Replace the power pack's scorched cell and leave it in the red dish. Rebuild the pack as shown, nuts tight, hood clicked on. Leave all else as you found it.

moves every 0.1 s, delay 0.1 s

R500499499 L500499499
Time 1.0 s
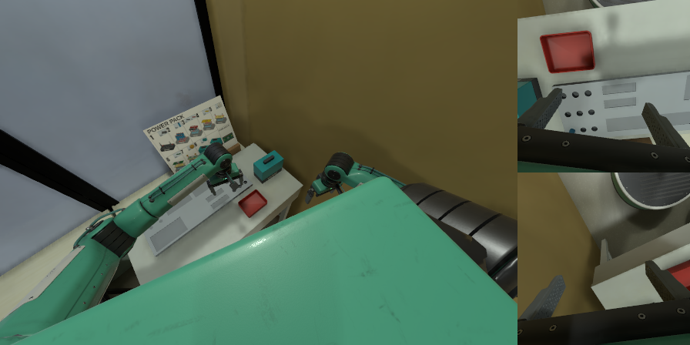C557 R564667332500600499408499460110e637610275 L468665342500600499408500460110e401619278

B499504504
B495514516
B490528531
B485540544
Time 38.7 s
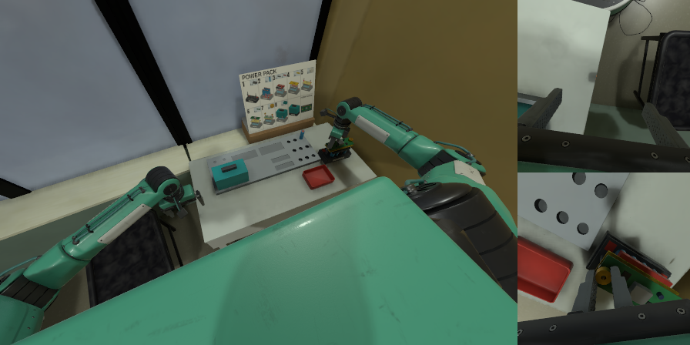C557 R591663401500600500550500587020e629595317 L430665318500600499408500460110e370615248

R499499499501496500500
R499499499500476500500
R499499499500455499500
R499499498500446499500
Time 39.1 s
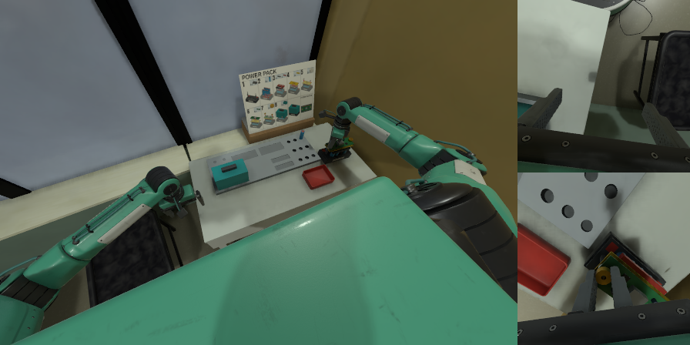C557 R591663401500600500507500600020e629594317 L430665318500600499408500460110e369615248

R499499498500444500500
R499499498500443500500
R499499498500443499500
R499499498500443499500
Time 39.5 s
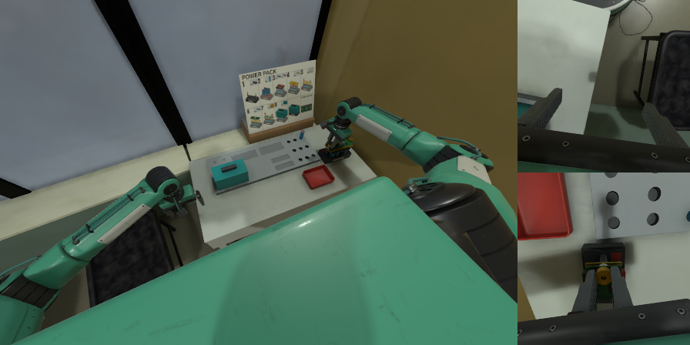C557 R591663401500600500438500578020e631591318 L430665318500600499408500460110e369615248

R499499498500444500500e501493504
R499499498500444500500
R499499498500443499500
R499499498500443499500
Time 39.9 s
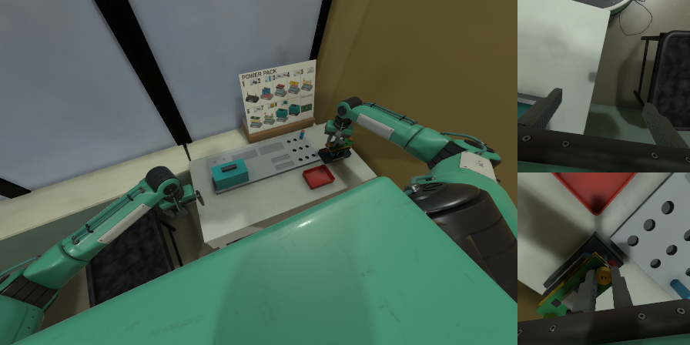C557 R591662401500600500400500506020e632587319 L430665318500600499408500460110e369615248

R499499498500443499500
R500499498500444499500
R500499498500444499500
R500499498500443499500
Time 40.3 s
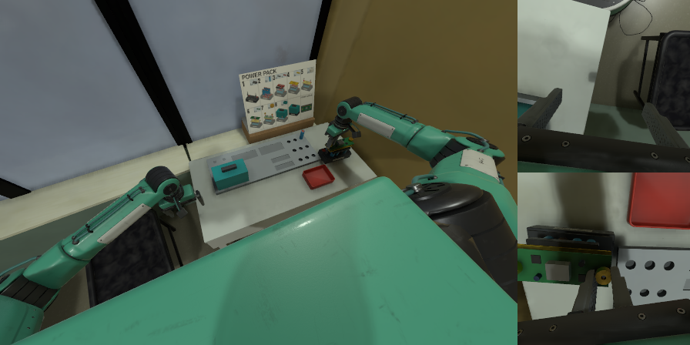C557 R591662401499600500437500422020e632586320 L430665318500600499408500460110e370615248

R500499498500443498500
R500499498500444498500
R500499498500444499500
R500499498500443499500
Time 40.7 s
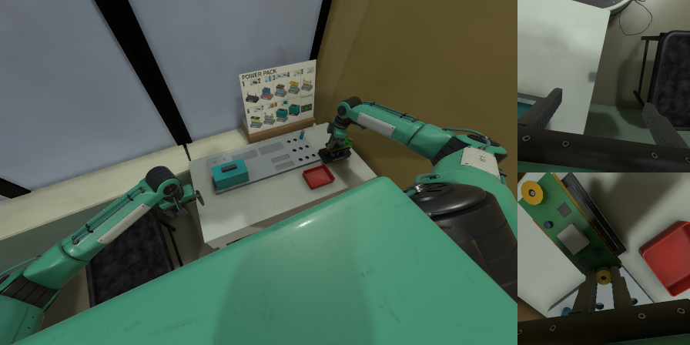C557 R591662401500600500506500400020e632584320 L430665318500600499408500460110e370615248

R500499498500443499500
R500499498500443499500
R500499498500444499500
R500499498500444499500
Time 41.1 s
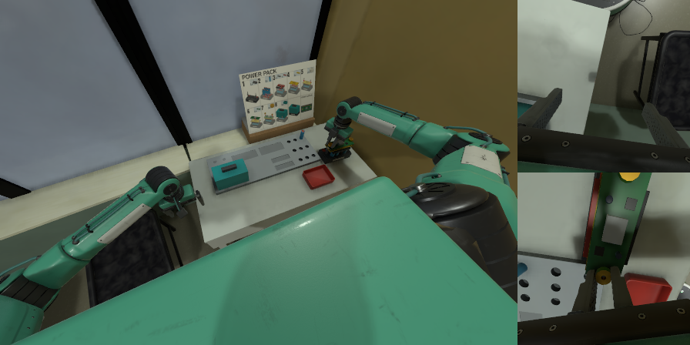C557 R591662401500600500579500439020e632583321 L430665318500600499408500460110e370615248

R500499498500443499500
R500499499500443499500e499496503
R499499499500447499500
R499499499500467499500
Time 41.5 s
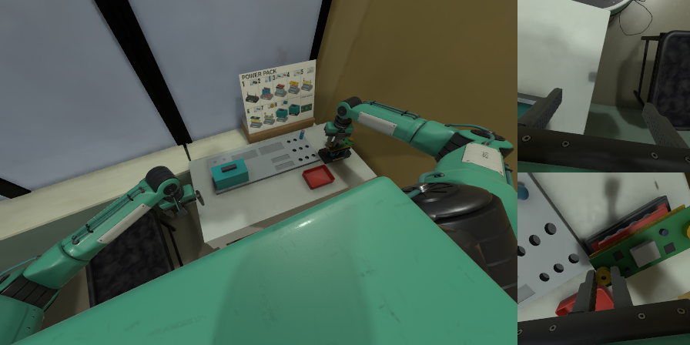C557 R591662401500600500599500517020e632581321 L430665318500600499408500460110e369615248

R499499499500488500500
hold
hold
R499499498500500500510
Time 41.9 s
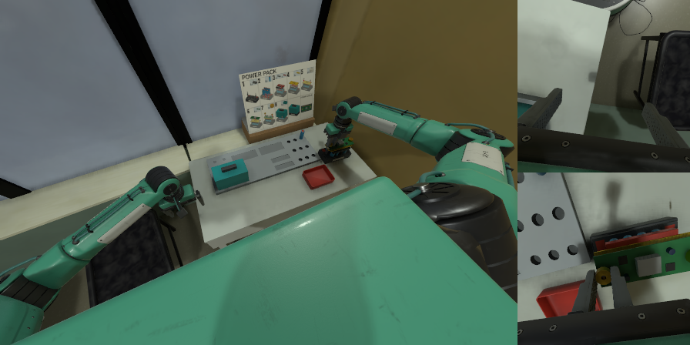C557 R591662401500600500596500527020e632581321 L430665318500600499408500460110e369615248

hold
R500499499
hold
R500498499500504500500
R500498499500524500500
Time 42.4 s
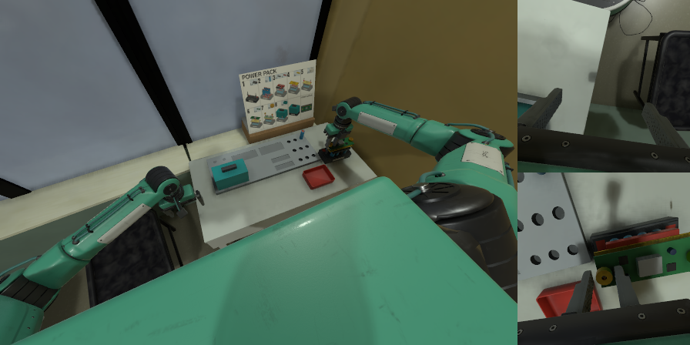C557 R591662401500600500597500525030e632581321 L430665318500600499408500460110e370615248

R500498499500545500500
R499499499501555500500
R499499498501557500500
R500499498500558500500
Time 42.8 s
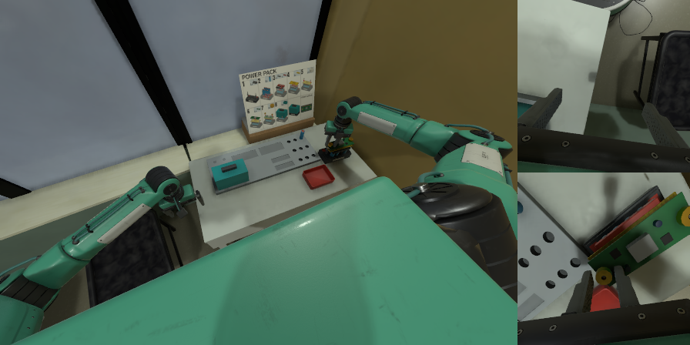C557 R591662401500600500592500462030e632582321 L430665318500600499408500460110e370615248

R500498499500558500500
R500499499500557500500
R500499499500557500500
R500498499500557500500
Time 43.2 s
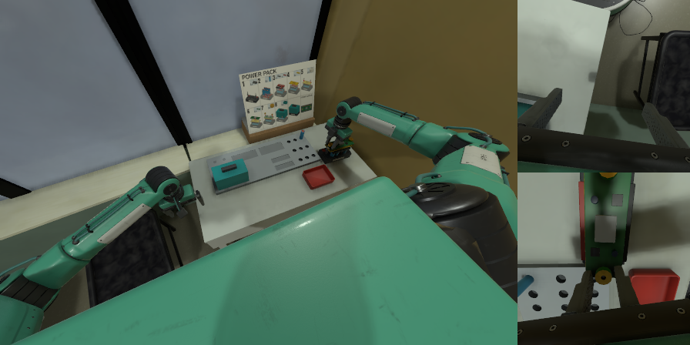C557 R591662401500600500531500405030e632584320 L430665318500600499408500460110e370615248

R499498499501557500500e498502501
R499499498501557500500
R500498499501557501500
R499499499500557501500
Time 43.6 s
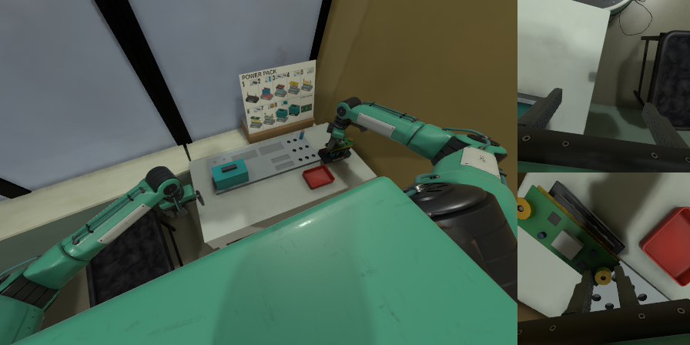C557 R591663401500600500440500420030e632585320 L430665318500600499408500460110e370615248

R499498499500557500500
R500499498500557500500
R500499498500557500500
R500498499501557501500
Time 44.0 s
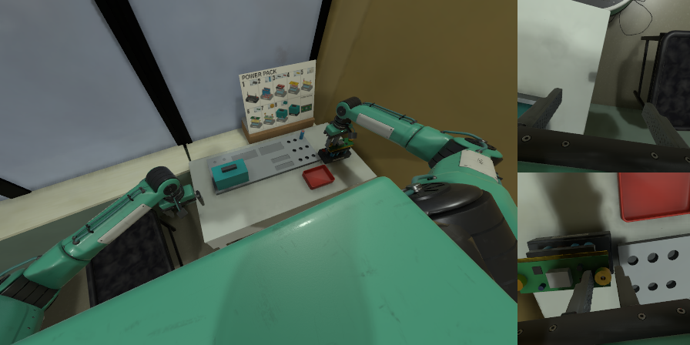C557 R591663401501600500400501493030e631588319 L430665318500600499408500460110e370615248

R499498499501558501500
R499499499500557500500e498504500
R500499499500557500500
R500498499500557500500
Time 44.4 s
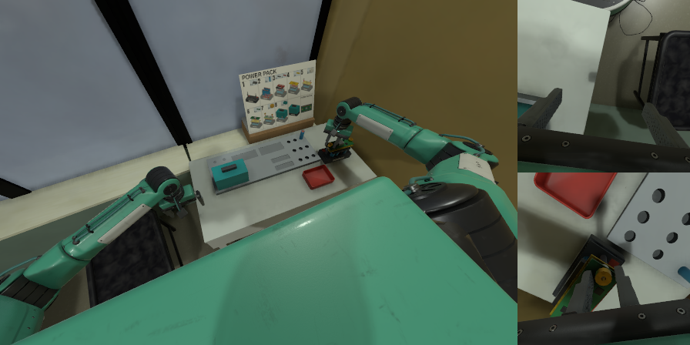C557 R591662401500600500422500563030e631589319 L430665318500600499408500460110e370615248

R500498498500554501500
R500499498501534500500
R499499499501512500500
hold
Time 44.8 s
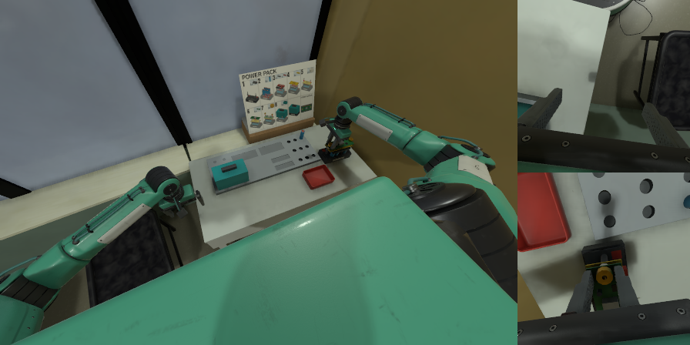C557 R591662401500600500473500596030e631591318 L430665318500600499408500460110e369615248

hold
R500498499500500500471
hold
hold
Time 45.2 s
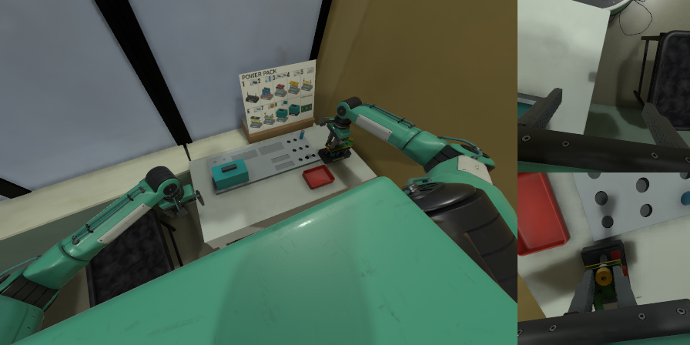C557 R591662401500600500474500597020e631591318 L430665318500600499408500460110e370615248

hold
R500498498500496500500
R500498498500476500500
R500498498500454499500
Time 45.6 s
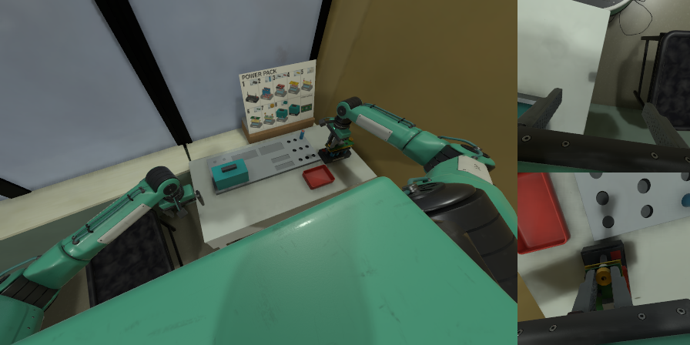C557 R591662401500600500460500592020e631591318 L430665318500600499408500460110e370615248

R500499498500444499500
R500499499500443499500
R500499499500443499500
R500499499500443499500
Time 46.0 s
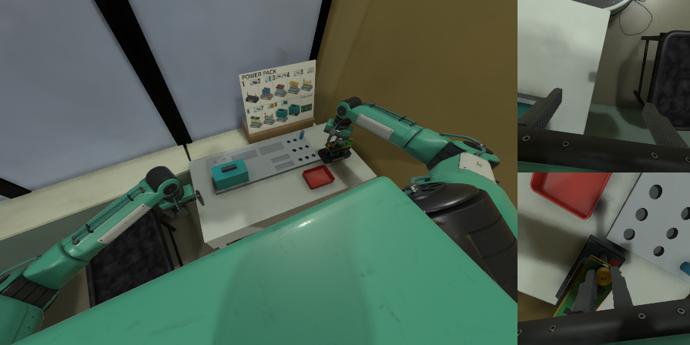C557 R591662401500600500402500521020e631588319 L430665318500600499408500460110e370615248

R500499499500442499500
R500499499500442499500
R500499499500443499500
R500499499500443499500
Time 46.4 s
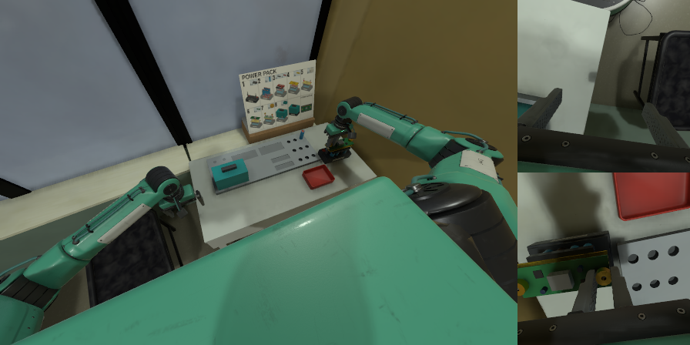C557 R591662401499600500420499439020e632586320 L430665318500600499408500460110e370615248

R500499499500442499500
R500499499500442499500
R500499499500443499500
R500499499501443499500
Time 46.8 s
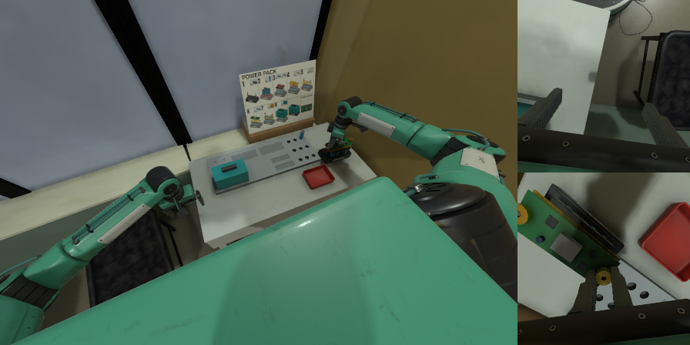C557 R591662401500600499483499401020e632585320 L430665318500600499408500460110e370615248

R500499499501442499500
R499499499500442499500
R499499499500442499500e499495504
R499499499500443500500
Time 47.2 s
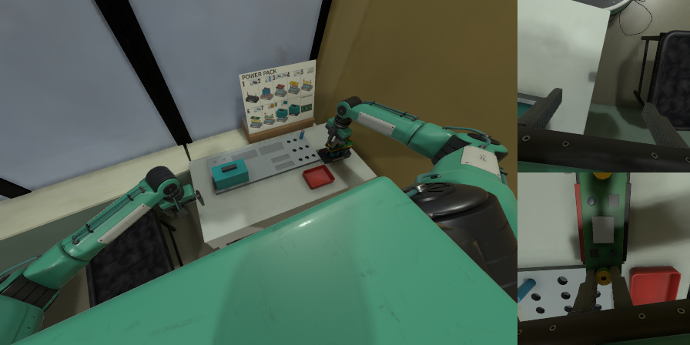C557 R591662401500600499572499431020e632583321 L430665318500600499408500460110e369615248

R499499499500443500500
R499499498500443500500
R499499498500442500500
R499499498500446500500
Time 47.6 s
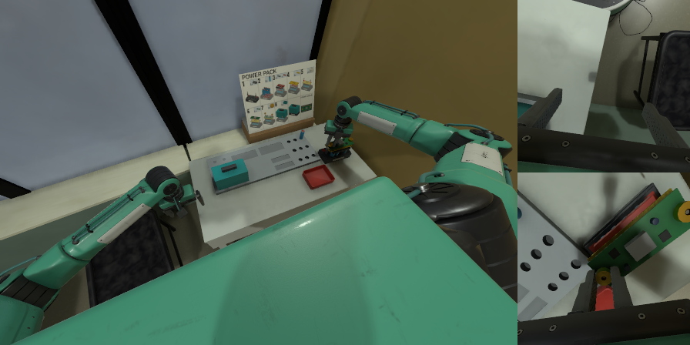C557 R591662401500600500600500499020e632581321 L430665318500600499408500460110e369615248

R499499498500466500500
hold
hold
hold
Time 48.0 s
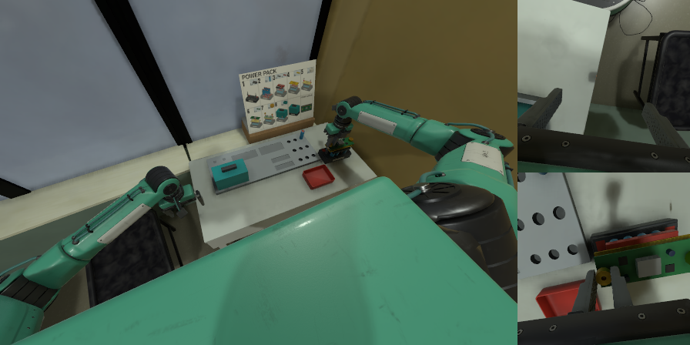C557 R591662401500600500596500529020e632581321 L430665318500600499408500460110e369615248

R500499498500500500510
hold
hold
R499498499
R499498499500513500500
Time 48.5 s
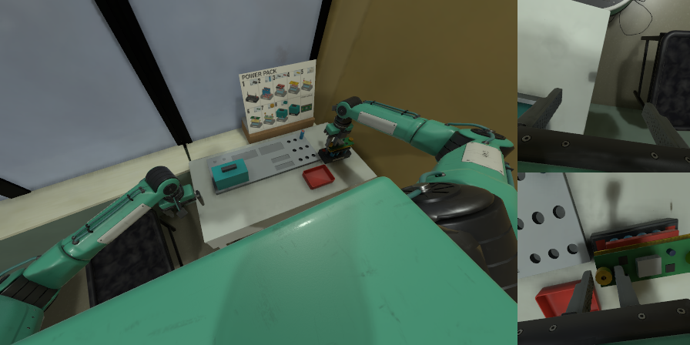C557 R591662401500600500596500529030e632581321 L430665318500600499408500460110e369615248

R499498499501536500500
R500499499501552500500
R500498499500557500500
R500499499500557500500
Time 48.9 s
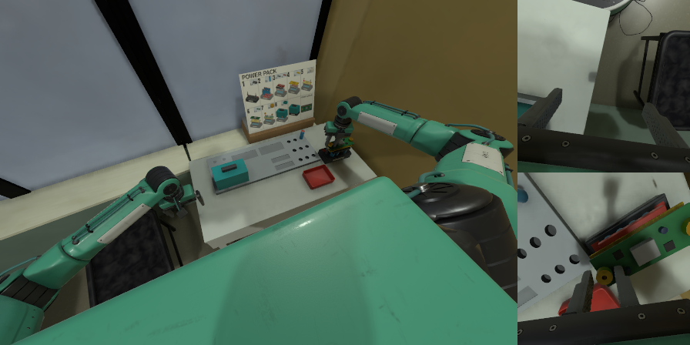C557 R591662401500600500596500473030e632582321 L430665318500600499408500460110e370615248

R500499499500557500500
R500499498500557500500
R500498499500558500500
R499498499500558500500e498502501
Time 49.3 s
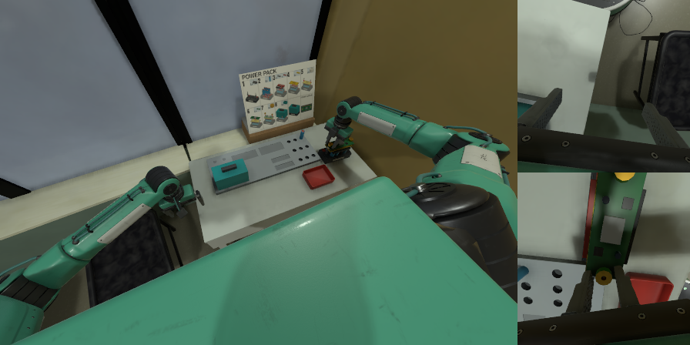C557 R591662401500600500543500410030e632584320 L430665318500600499408500460110e369615248

R499498499500557500500
R499498499501557500500
R500499498501557500500
R500499498500557500500
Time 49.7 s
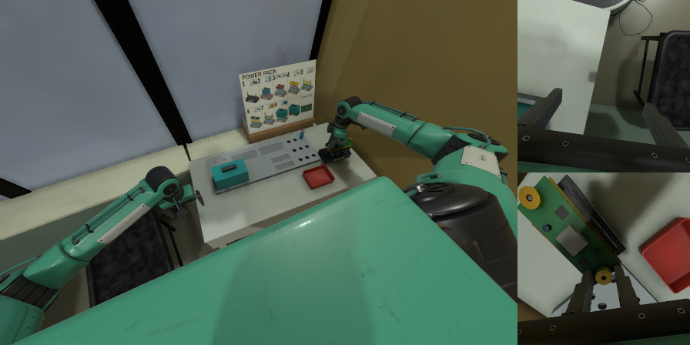C557 R591662401500600500460500408030e632585320 L430665318500600499408500460110e370615248

R500499499500557501500
R499499499500557500500
R500498499500557500500
R500499498500557500500
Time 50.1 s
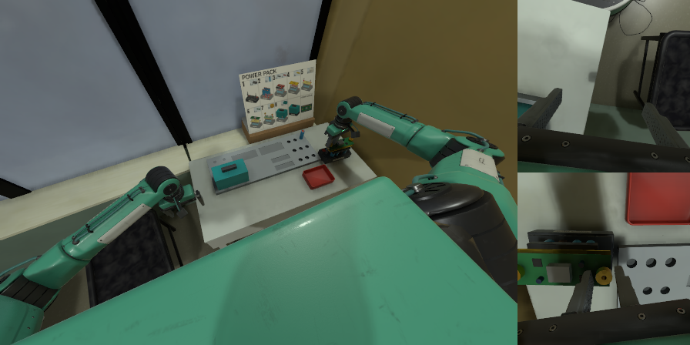C557 R591662401500600499402500480030e631587319 L430665318500600499408500460110e370615248

R500498499501558500500
R499499499501557500500
R499499498500557501500e498505500
R500498499500557501500
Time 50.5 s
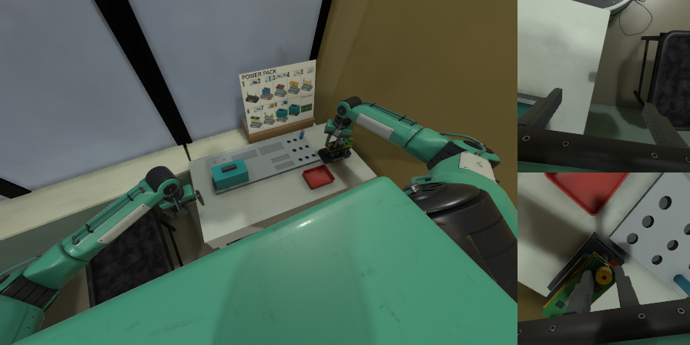C557 R591662401500600500415500553030e631589319 L430665318500600499408500460110e370615248

R500498499500557500500
R499499498500545500500
R500499499501522500500
hold
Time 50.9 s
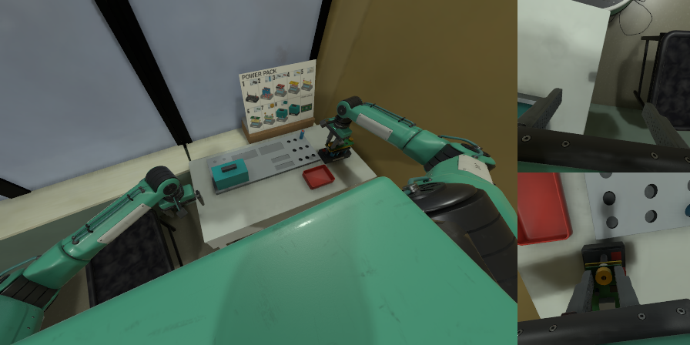C557 R591662401500600500472500596030e631591318 L430665318500600499408500460110e370615248

hold
hold
R499498498500500500471
hold
hold
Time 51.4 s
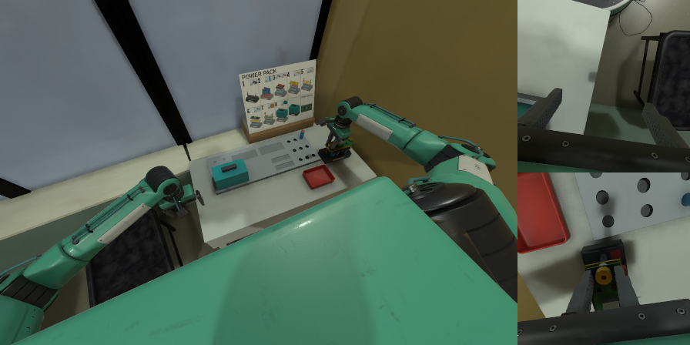C557 R591662401500600500472500596021e631591318 L430665318500600499408500460110e370615248

R500499499
R500499499500487500500
R500499499500465500500
R499499499500449499500
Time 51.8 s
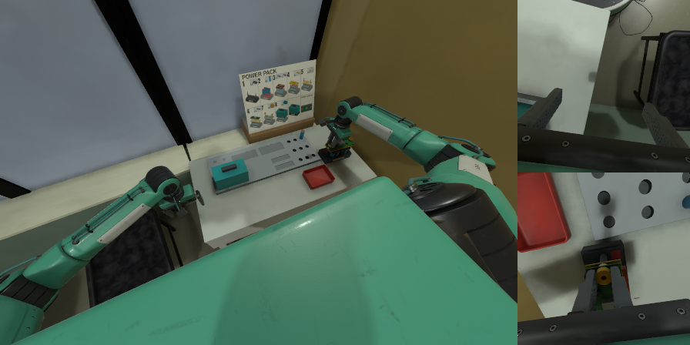C557 R591662401500600500458500591020e631590318 L430665318500600499408500460110e370615248

R499499499500444499500
R499499499500444500500
R499499499500444500500
R499499499500444499500
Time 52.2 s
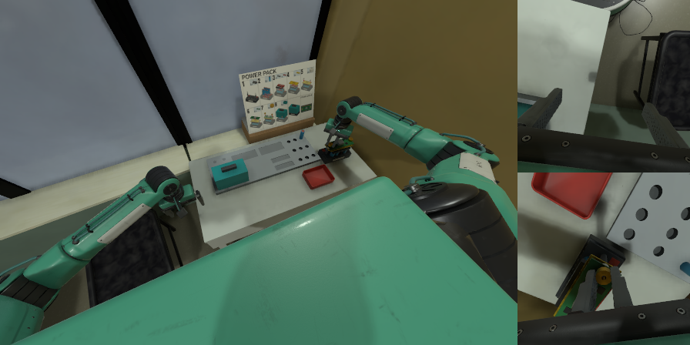C557 R591662401500600500402500521020e631588319 L430665318500600499408500460110e370615248

R499499499500444499500
R499499499500443499500
R499499499500443499500
R499499499500444499500e498495505
